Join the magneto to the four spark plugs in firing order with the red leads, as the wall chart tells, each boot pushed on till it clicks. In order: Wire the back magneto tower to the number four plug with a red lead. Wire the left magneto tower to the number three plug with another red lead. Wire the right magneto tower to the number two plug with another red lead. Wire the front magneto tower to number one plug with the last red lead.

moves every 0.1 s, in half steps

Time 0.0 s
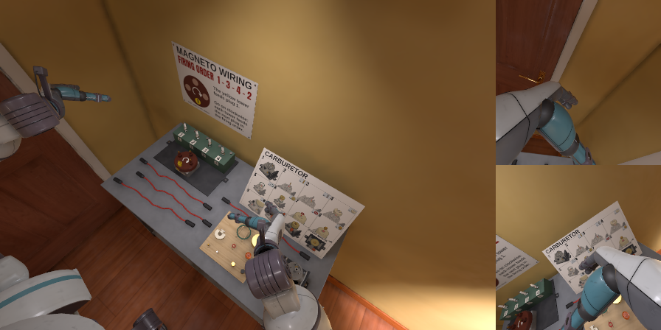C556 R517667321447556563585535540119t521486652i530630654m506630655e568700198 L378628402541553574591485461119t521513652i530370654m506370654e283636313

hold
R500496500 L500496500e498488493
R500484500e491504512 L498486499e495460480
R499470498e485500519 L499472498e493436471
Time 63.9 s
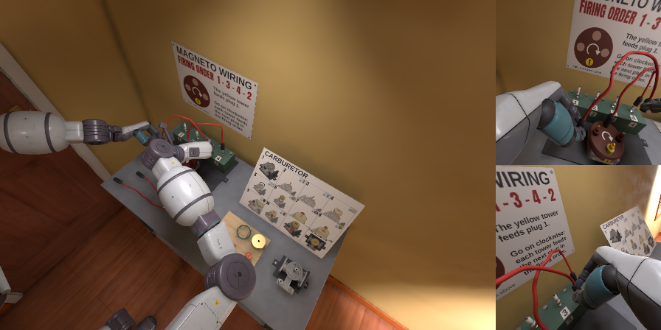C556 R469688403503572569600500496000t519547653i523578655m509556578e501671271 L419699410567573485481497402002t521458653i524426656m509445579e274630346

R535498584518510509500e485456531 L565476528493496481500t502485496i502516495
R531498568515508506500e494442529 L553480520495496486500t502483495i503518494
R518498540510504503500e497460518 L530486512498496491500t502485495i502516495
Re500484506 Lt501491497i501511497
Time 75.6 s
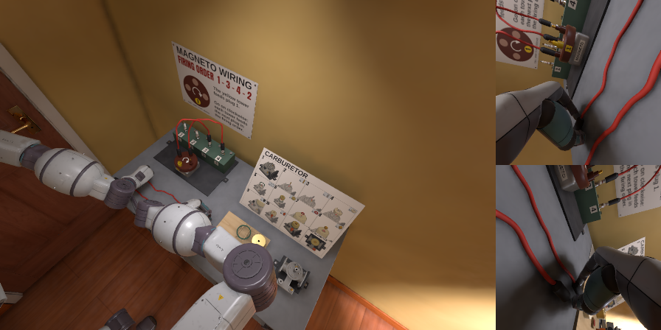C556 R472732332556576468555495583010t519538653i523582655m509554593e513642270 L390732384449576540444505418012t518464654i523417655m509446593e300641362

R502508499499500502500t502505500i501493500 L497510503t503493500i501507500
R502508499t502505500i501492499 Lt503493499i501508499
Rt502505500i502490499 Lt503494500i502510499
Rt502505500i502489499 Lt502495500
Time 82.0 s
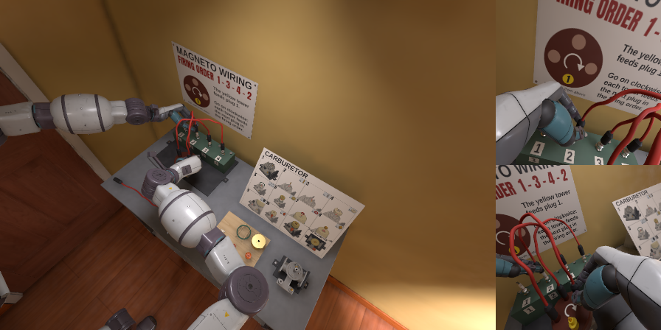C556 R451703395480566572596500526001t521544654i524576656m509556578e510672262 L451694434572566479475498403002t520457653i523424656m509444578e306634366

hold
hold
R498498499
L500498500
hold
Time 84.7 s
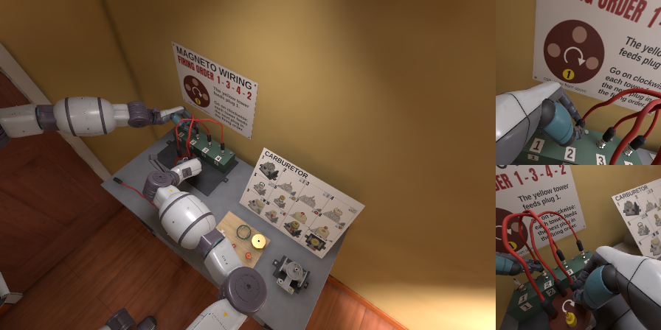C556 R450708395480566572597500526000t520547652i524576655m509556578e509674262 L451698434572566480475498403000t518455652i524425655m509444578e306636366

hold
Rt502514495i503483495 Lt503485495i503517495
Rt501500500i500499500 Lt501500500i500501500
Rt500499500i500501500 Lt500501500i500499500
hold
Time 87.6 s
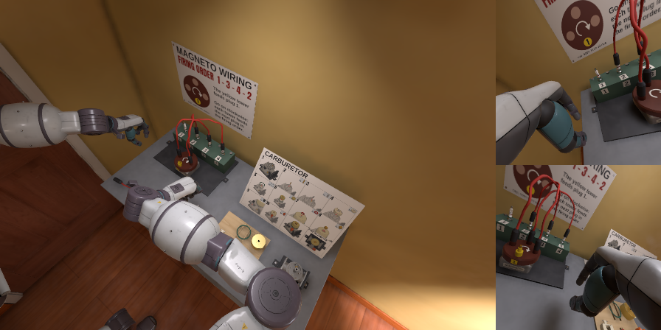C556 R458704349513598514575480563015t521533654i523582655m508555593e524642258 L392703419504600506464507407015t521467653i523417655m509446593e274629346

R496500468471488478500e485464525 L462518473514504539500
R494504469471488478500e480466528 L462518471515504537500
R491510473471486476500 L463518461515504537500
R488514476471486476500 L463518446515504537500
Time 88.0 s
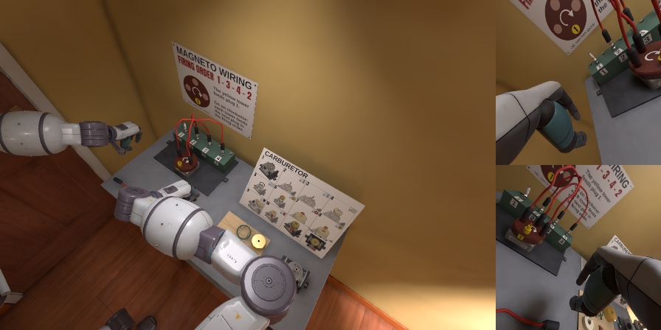C556 R458704342529596497565482574015t521533654i523582655m508555593e520635263 L383707413478596517460507409015t521467653i523417655m509446593e274630346

R488520476471486478500 L463518428513504535500
R487522478471486478500 L463518414514504533500
R487522478471486476500e460470541 L464516403513504530500
R487522480473488476500e452450547 L467514398511502530500
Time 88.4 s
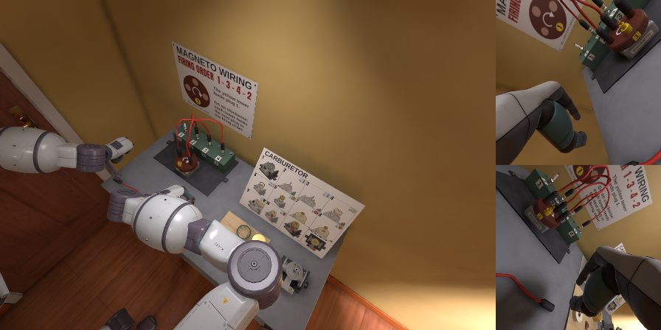C556 R456709336546587482554488583015t521533654i523582655m508555593e514631271 L374710396458587527455507411015t521467653i523417655m509446593e273631345

R486518484475488479500e453450543 L470512403509502527500
R488518484477490484500e460472533 L473514414508502523500
R492512490484494490500 L481510439506500516500
R497506495 L494504469
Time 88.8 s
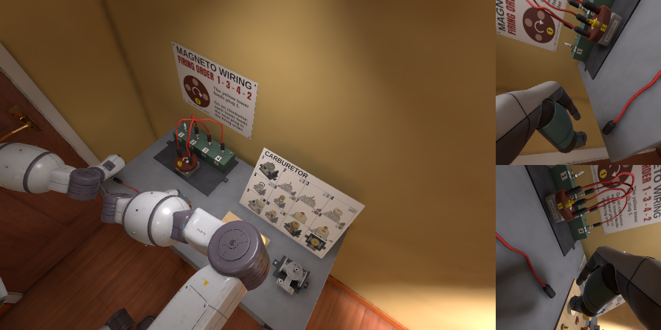C556 R454711333558577473547495588015t521533654i523582655m508555593e505624278 L367711379446577534453506412015t521467653i523417655m509446593e274632346

R501504498498498499500
L502500501
R500500500500500500500
hold
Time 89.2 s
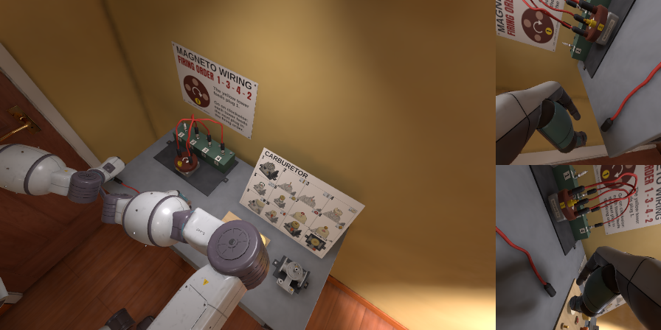C556 R454712332558577473547495588015t521533654i523582655m508555593e505624278 L367711378445577533454505412015t521467653i523417655m509446593e275632347

R498502499 L500504500
R500520500 L500520500
R500542500500498500500 L501542498500502500500
R500564500 L501564498
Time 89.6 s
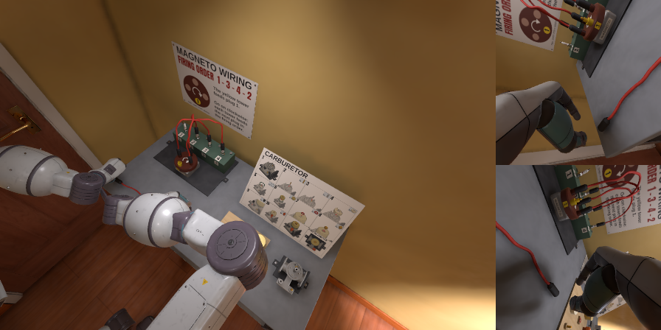C556 R454716332558577473547496588015t521533654i523582655m508555593e505627278 L367716378445577533453505412015t521467653i523417655m509446593e276633347

R499574502500496500500e496560501 L499576498499504502500
R498570499e496560499 L498570499
R500556500e499556496 L500556500
R499540498e499542496 L500538500501500498500e517506513
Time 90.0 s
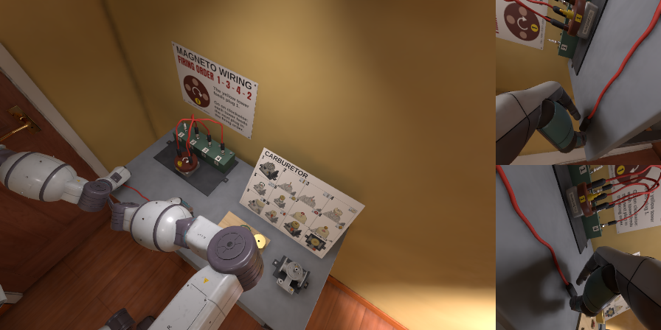C556 R454730332559576474545496589015t521533654i523582655m508555593e504639278 L367729378445576534452504413015t521467653i523417655m509446593e281637351

R501530498 L499528498
R500514500 L502512501
L500510500
Rt502504500i500496500 Lt503498501i501503500
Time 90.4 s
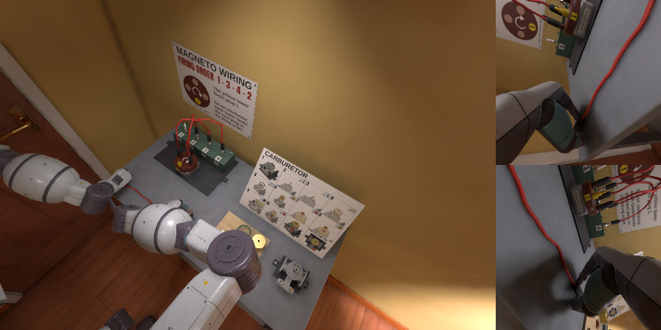C556 R454732332559576474545495589014t519534653i523583655m508555593e504642278 L367732378445576534452505412015t518466652i523417655m509446593e283637352

Rt503505500i501494500 Lt503497501i501505500
Rt503506500 Lt503496501
Rt502506500i501492500 Lt503494500i501506500
Rt502505500i501491499 Lt503493500i501507500
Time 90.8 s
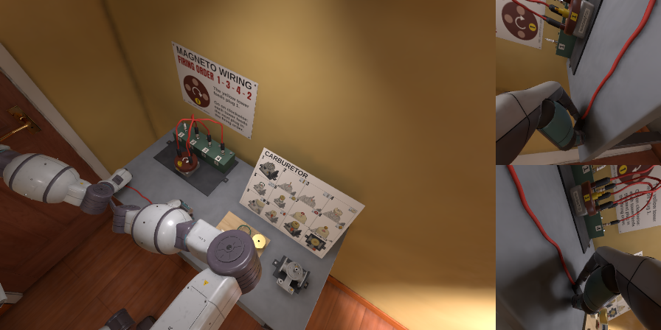C556 R454732332559576475545495589009t519539653i523581656m508555593e503642278 L367732378445576535452505412012t518464654i523418656m509446593e283637352

Rt502505500i501490499 Lt503493500i501508500
Rt502505500i502489499 Lt502494500i501509499
Rt502505500i502489499 Lt503494500i502511499
Rt501501500i501491498 Lt502494500i502512499
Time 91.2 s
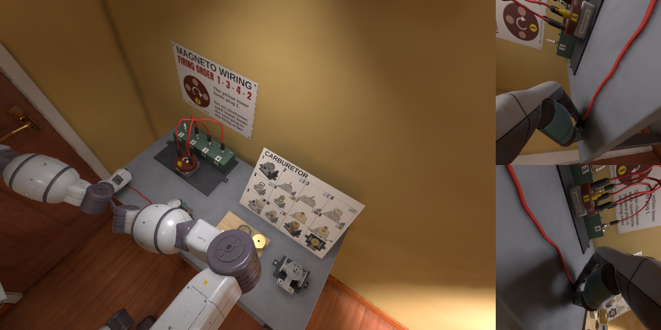C556 R454732333560576475545494589003t520543654i523578657m508555593e503642278 L368732378446576535452506413003t519457654i523421657m509446593e283637352

Rt502507498i502486496m501500498 Lt502498499i501509498
Rt503514495i504479493m501499496 Lt502493498i502513496m500500499
Rt503518493i504475491 Lt503486495i503520493m500500496
Rm500500496 Lt503482494i504525492
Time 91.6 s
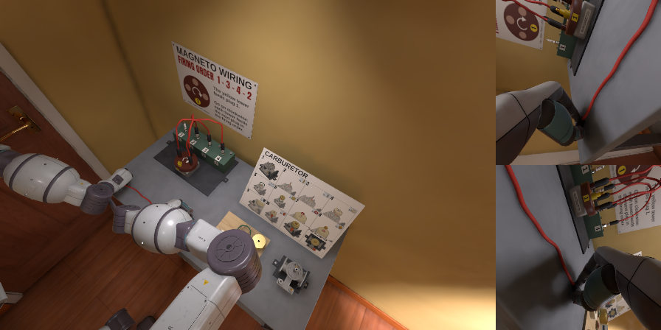C556 R454732333560576475545494589000t520545653i523577657m509554590e503642278 L368732378446576535452506413001t520455653i523422656m509446591e283637352

Rt502517495i504475492m500500496 Li504524492m500500496
Rm500500496 Lm500500496
Rm500500496 Lm500500496
Lm500500496
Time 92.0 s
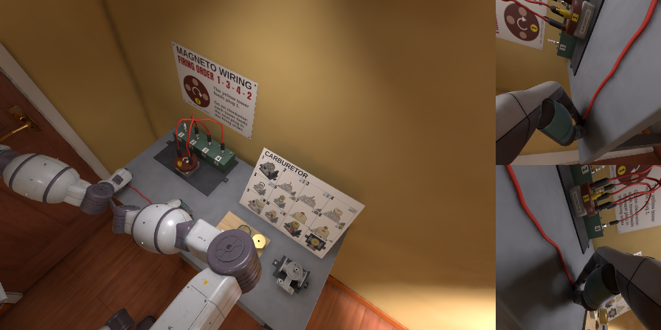C556 R454732333560576475545494589000t520545653i523577657m509554584e503642278 L368732378446576536452507413000t520454653i523422656m509446586e283637352

Rm500500496
Lm500500496
R502496501499502504500m500501497 L498496501494500498500
R505470505504506507500 L499470510491498494500m500500497
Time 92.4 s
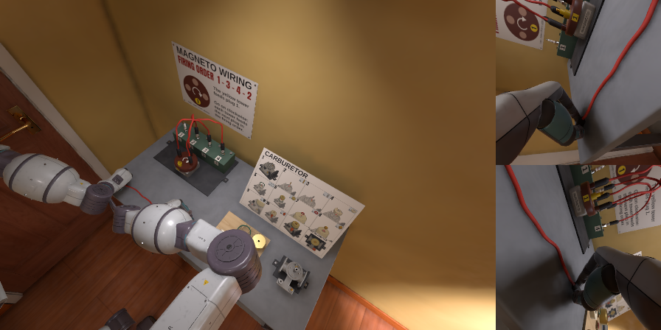C556 R454732333559577475545494589000t520544653i523576657m509555580e504642278 L368732378446577535452506413000t520455653i523423656m509446581e282637352

R511448520513510512500 L509448529490496485500m500499498
R516438533523516514500t503513496i503482494m500501499e529478479 L519440553488496476500t503484495i504521493m500499498
R515448545526518517500t502508497i502487496e521486483 L526448573489496472500t503486496i503519494
R514454557526518517500t503509497e516494486 L532456589489494470500t503484495i503521493
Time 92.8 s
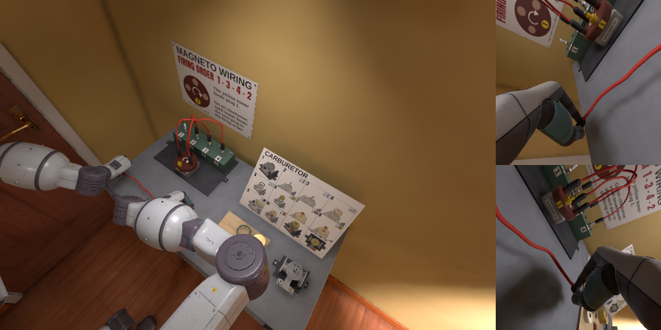C556 R456721339549585481555487583003t520542654i524574656m509556579e509638274 L371721387457586527455506411001t520456653i524424656m509445579e274632346

R508462562526518517500t503511497i502489497e508500492 L538464599489494470500t503482494i503522492
R507466560527518515500 L541466600489496472500
R504470555525516515500t503514496i502487496 L547470595489496472500
R501474550527516515500t503515496i502485496 L552472593491496471500
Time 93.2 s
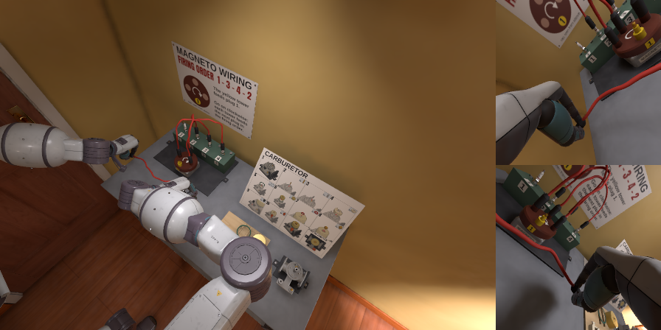C556 R457714352537593492567480572003t520542653i524574656m509556579e510639273 L380715407473595518460506408001t519456653i524425656m509445579e275631347

R498478547529518516500t503517495i502483495 L559472588492496469500
R494484544529518516500t503519494i503482494e496518501 L564472586490496468500
R491486543529518516500t503520494i503480493e493520502 L570472579489494470500
R488486538528520518500t504521493i504479492e493526502 L572472571489494470500
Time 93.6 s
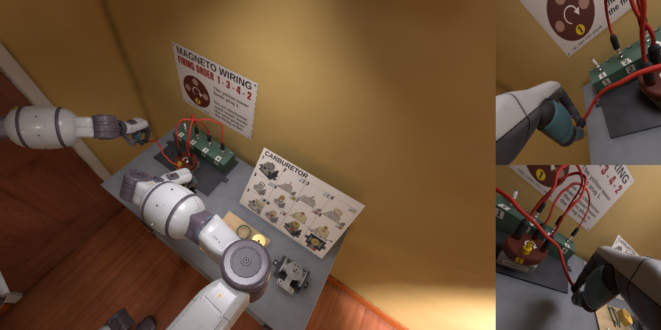C556 R455710362525597506578476558002t520542653i524574656m509556579e510643273 L394709425493599510465507407001t519457653i524425656m509445579e283631353

R485488533530520518500t504520494e494532500 L572470563490494468500e542496530
R483488531530518518500e492532500 L570466556490496468500e539494525
R482486530531518517500e489530501 L567464551488496468500e536494522
R482486530531520517500e487530503 L562468548488494468500
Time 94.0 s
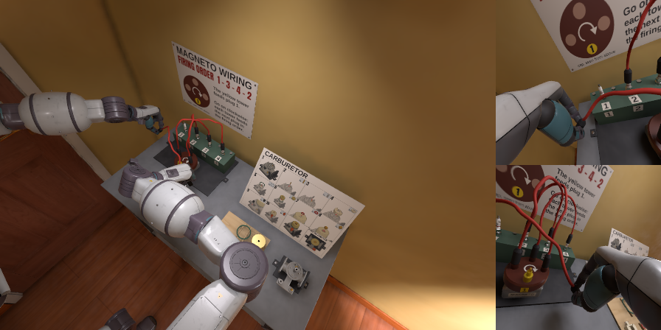C556 R452707370514596524588477541002t520542654i525573656m509556579e508649273 L410702436515599501470505405001t519457653i524426656m509445579e291630358

R480486528530520518500e486532505 L552470545490494468500
R483482526530520518500 L543472539490494468500t505481494i503520494
R484484523528520518500 L533476530488494468500
R486482523529520516500 L526478526488494468500
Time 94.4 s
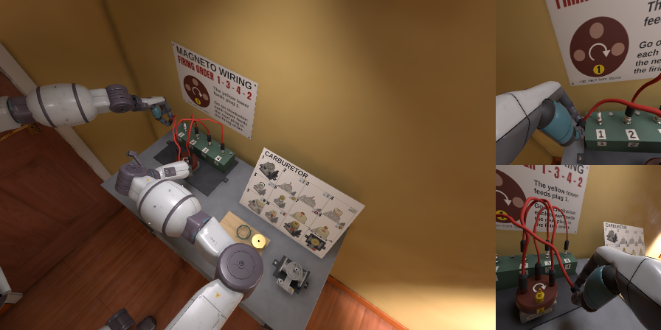C556 R448703376506590542596482523002t520542654i525573656m509556579e505656274 L421696444537593493475503403001t520457653i524426656m509445579e296630361

R488484522531520517500e485530500 L520482524490494468500
R488486522531520517500e485528500 L517484521490494468500
R487486524530520518500i502480493e483530502 L518484519488494468500
R487486524528518518500e481532503 L516486519487494470500t504486496i502514495
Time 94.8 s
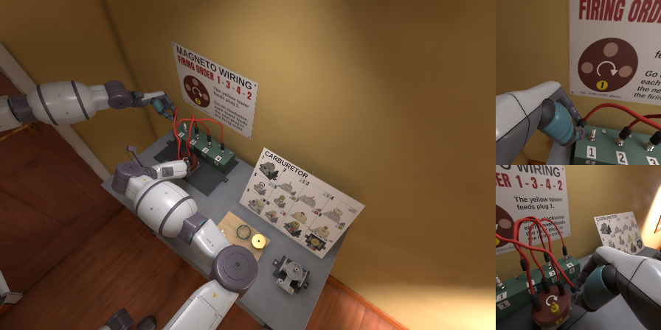C556 R445699382503580560600492506002t520542654i524573656m509556579e502663274 L426691449556582488479500402001t520457653i524426656m509445579e296631361

R488486522529518516500e479532503 L516484519487494470500t504488497i502513496
R488484522531520517500e476530504 L516482519488494468500t504489497i502510497
R489490518525516515500e480526505 L512488516490494475500t503489497
R494496509512508507500 Lt503487496i502512496
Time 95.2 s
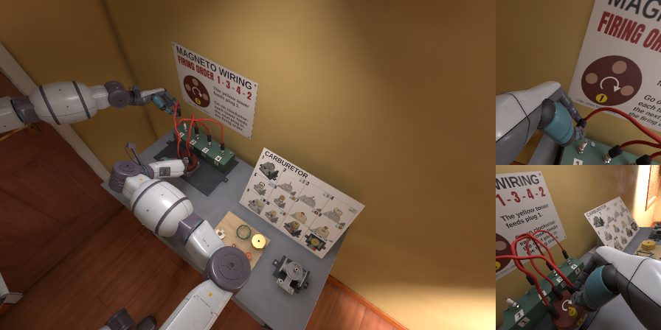C556 R442696387503567574600504493002t520542654i524573656m509556579e497669275 L429687452572567484483495402002t520457654i524425656m509445579e297633362

R499500502t504518495i503483495 Lt503489497i501510497
Rt504512497i502489497m500500499
Ri501490497
Rt503511497i501489497
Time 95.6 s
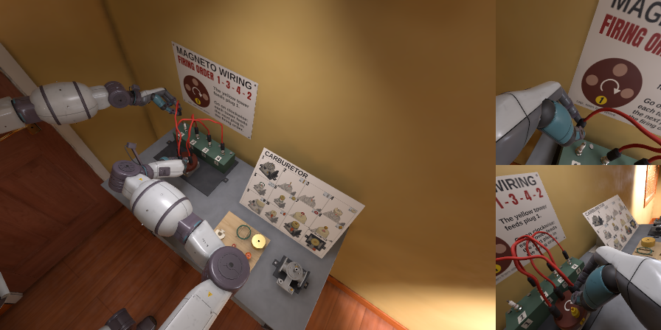C556 R442696387503566575600505492003t522542654i524574656m509556578e497669275 L430687452573566484483495402002t520457654i524425656m509445579e297633362

hold
L499502502
hold
hold
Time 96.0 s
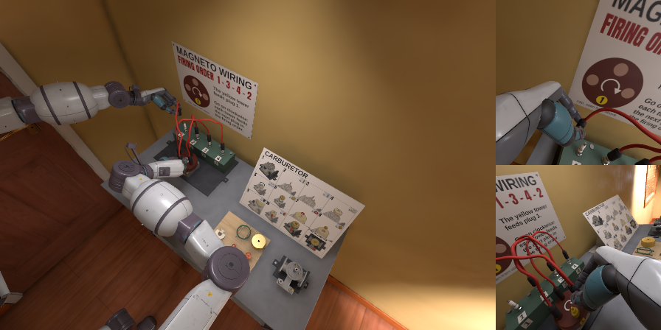C556 R442696387503566575600505492003t522542654i524575656m509556578e497669275 L430687453573566484483495402002t520457654i524425656m509445579e297633362

hold
R483504518505500497500 L514506479497500497500
R468510533510500494500 L528516464493500496500
R469520531510500494500t501512496i502488496m500500501 L525526467
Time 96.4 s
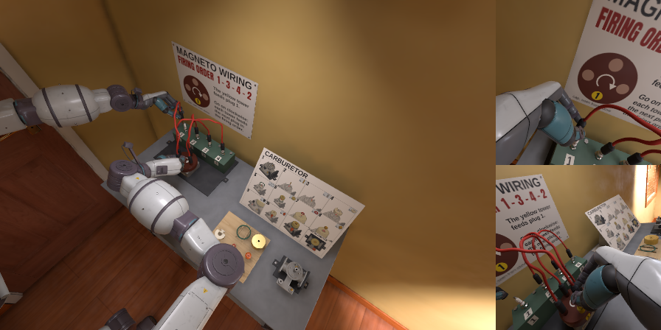C556 R438697391504563577600503492003t522542654i524575656m509556578e493670277 L433689448574565482483492402002t520457654i524425656m509445579e298634362

R485526519t501514496i502486496 L515528483496500499500
R496524507t501516495i502484495e485530494 L506524491
R498516499t501511497i502489497e486534490 L503516495
R501512498e492526492 L501512498
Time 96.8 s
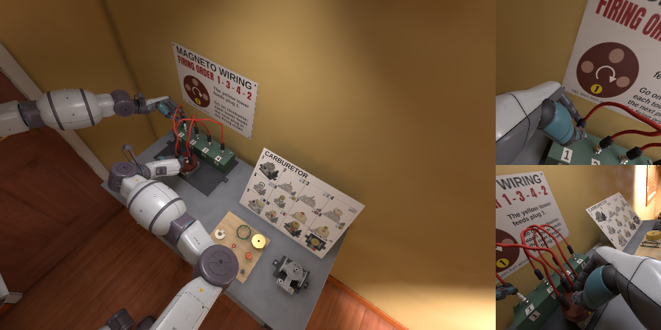C556 R437701393505562578600502492002t521543653i524575656m509556579e489675277 L435694446574564482483492402002t520457654i524425656m509445579e298635362

R500512500e497512497 L498510499
L499508502
L499502502
hold
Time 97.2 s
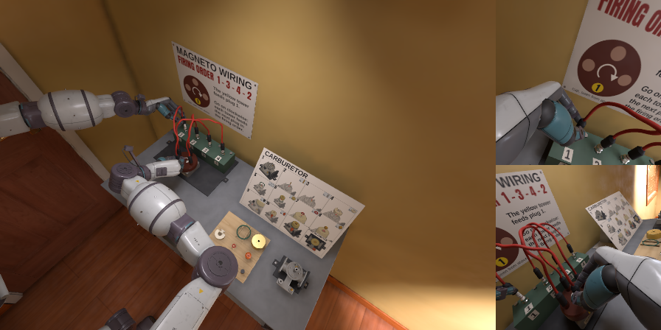C556 R437703393505562578600502492002t521543653i524575656m509556579e489677276 L434695446574564482483491402002t520457654i524425656m509445579e299635362

hold
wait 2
R500510500t502515495i502485495 L500510500t504485495i502513496
R500518500t502517495i502483495 L502518501t503483494i502515495
R501524502 L502526499
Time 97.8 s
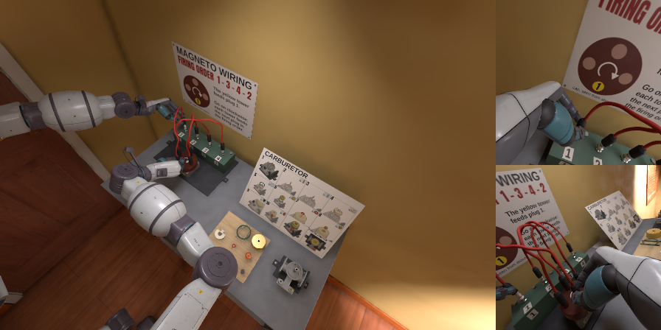C556 R437704393505562578600502492002t521543653i524575656m509556579e489678276 L434697446574564482483491402001t520457653i524425656m509445579e299636362

R501524504 L504524499i503516495
R499528504t502518494i503481493 L504528499t504482495i503517495e509500505
R498530506t502521493i504477492e489524493 L504532499t503479493i503521493
R500528506t502524492i505475491 L504530501t503477492i503524492
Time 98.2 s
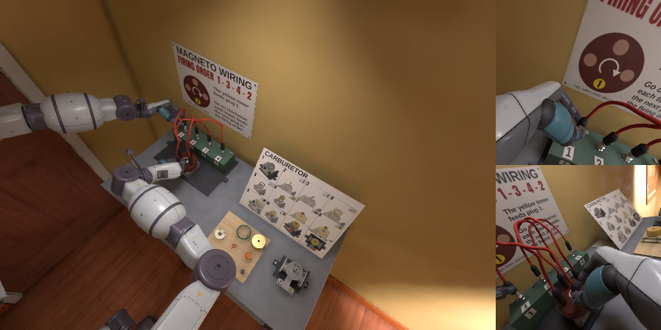C556 R437707393505561579600502492001t522543653i524575656m509556579e488680275 L435699446575564482483492402000t522455653i524425656m509445579e300636363

Rt502525491i505471489 Lt502475491i504527490
Rt502528489i504468486 Lt502473489i505529488
Rt501530488i503465485 Lt502470487i506532486
hold
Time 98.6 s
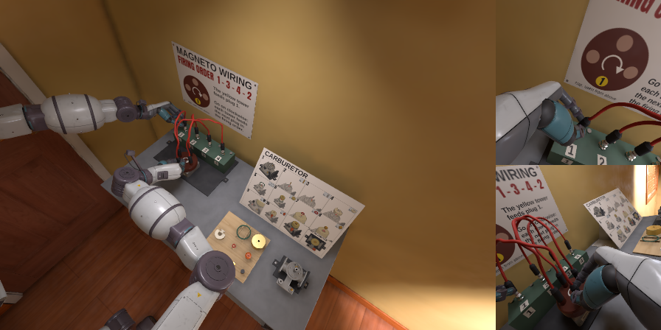C556 R437708392505561579600502492001t523544653i526574656m509556579e488682275 L434701446575564482484492402000t522454652i531427656m509445579e300636363

Rt502530488
R500514508 Lt507472489
R500510506 L506508502
R501504504 L504502501
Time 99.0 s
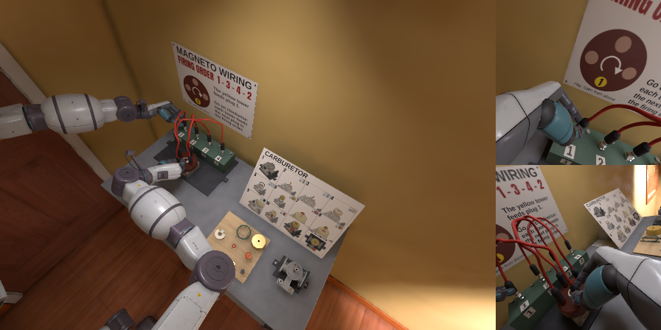C556 R437708392505561579600502492001t523544653i525574656m509556579e488681275 L434700446575564482483492402000t518454652i525427655m509445579e300636363

R499500504 L504498501
R499496502 L504494499t509471488i505530487
R499496502
hold
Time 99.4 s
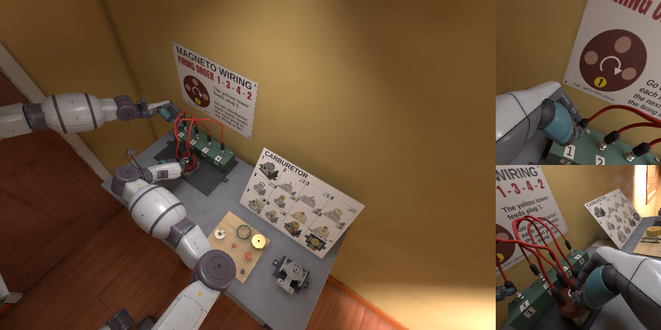C556 R437707393505562578600502492001t521544653i525574656m509556579e488681275 L435700446574564482483491402000t517454652i524427655m509445579e300636363

hold
Rt502516495i502482494 Lt505485495i502516495
Rt501500500i500499500 Lt500501500i500501500
Rt500499500i500501500 Li500499500
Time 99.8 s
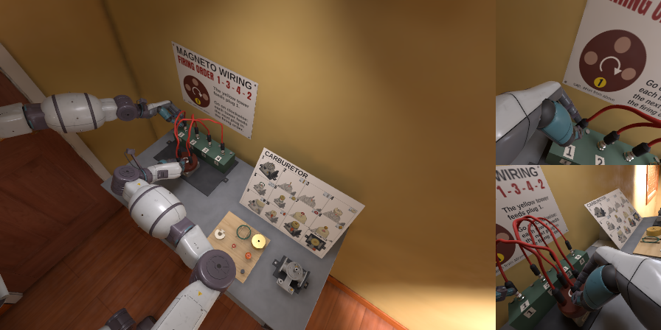C556 R437707393505562578600502492003t521542654i524576657m509556579e488681275 L435700446574564482483491402000t516455652i524425656m509445579e300636363

hold
Rt501500500 Lt501500500i500500499
Rt501499500i500500499 Lt502501500
Rt501495499i500504499m500500501 L500500500t502505500i499496499m500500501
Rt501492499i499507498m500499506 Lt504510500i499493499m500500502
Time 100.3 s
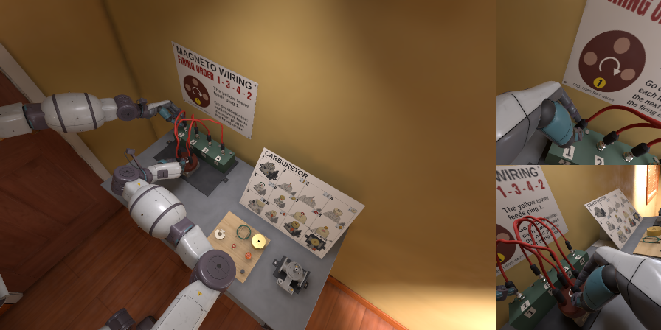C556 R437707393505562578600502492007t521540653i524578656m509556579e488681275 L435699446574564482483492402003t517458652i524423655m509445579e300635363

Rt501492500i499507499m500498509 Lt505512501i499493500m500501509
Rt500496501i499503500m500498509 Lt503506501i499496500m500501506
Rt500499500i499500500m499500507 Li500499500m500503506
Rt500501500 Lt500499500i500501500m500502505
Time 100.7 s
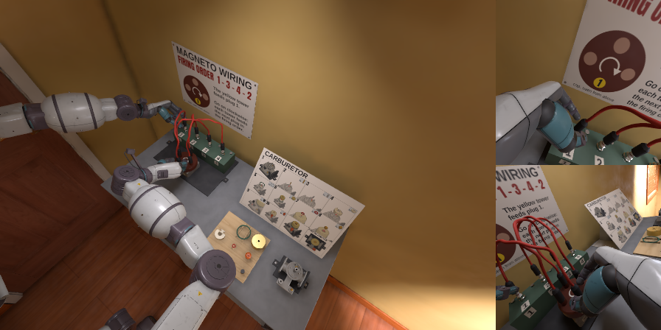C556 R437707393505562578600502492015t521533653i523584655m509554590e488681275 L435699446574564482483491402015t521467653i523417655m509447586e300636363

R502500486i500499500m500501503 L489494503m500501504
R503500459 L466480512
R519502437m500500501 L444466524m500499502
R547502426e550538439 L429454539
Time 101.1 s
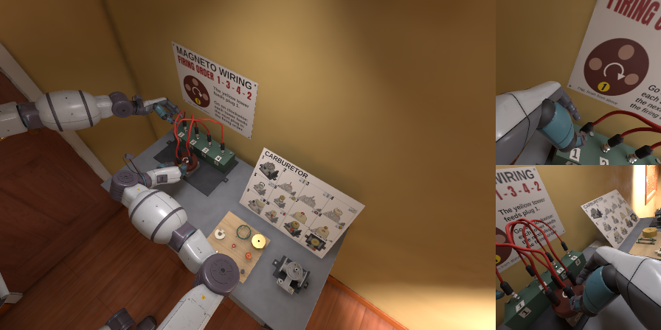C556 R438707386505562578600502492015t522534653i523583655m509555593e492683271 L429696449574564482483491402014t521467653i523417655m509448591e296635361

R569492427 L426458528m500499502
R576476431 L425474494m500499502
R570458440e566488447 L431490471m500499501
R553452448e556478459 L436496475
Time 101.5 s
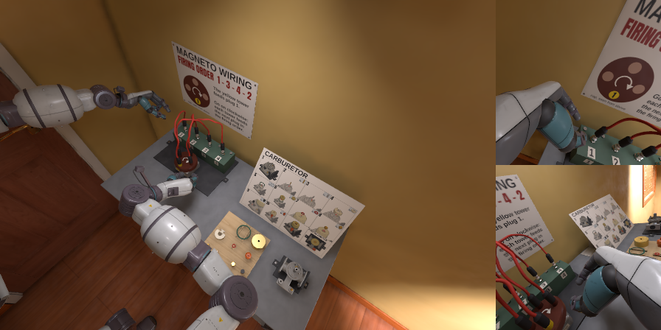C556 R453703371504562578600503492014t522534653i523583655m508554593e505687257 L414690450574564482484492402014t521467653i523418655m509446593e286633355

R533460463e535482476 L456498486
R515482483e515492490 L478502496
hold
L501502502
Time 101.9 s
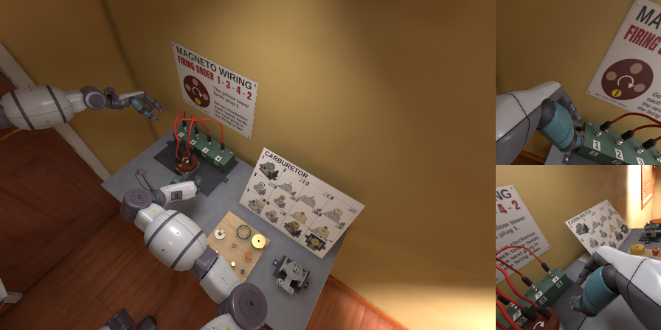C556 R457698367505562578600502492014t522534653i523583655m508554593e510685254 L408690448575564482483492402014t521467653i523418655m509446593e282632352

hold
hold
hold
L500498500
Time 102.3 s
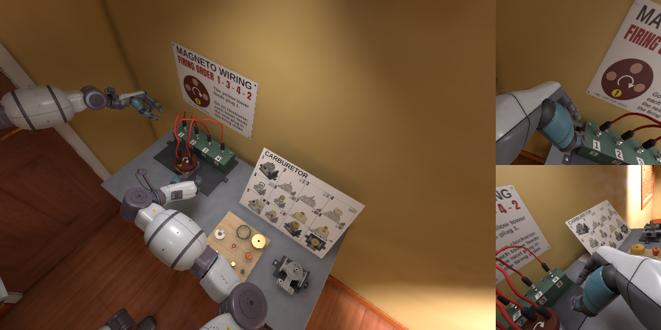C556 R457698367505562578600502492014t522534653i523583655m508554593e510684254 L408690448574564482483491402014t521467653i523418655m509446593e282632352

R500500500 L500498500
hold
hold
hold
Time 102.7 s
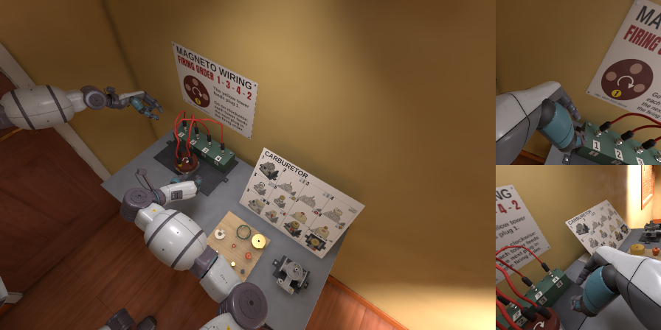C556 R457698367505562578600502492014t522534653i523583655m508554593e510684254 L408689448574564482483491402014t521467653i523418655m509446593e282632352

hold
hold
hold
hold
